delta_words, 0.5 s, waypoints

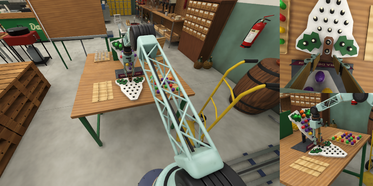R -118 693 1021, 0 100 0, -98 0 -17, 59. Camera 1591, 0 70 71, 100 0 0

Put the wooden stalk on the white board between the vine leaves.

R down 19 ccw 1 tipleft 1 close 10
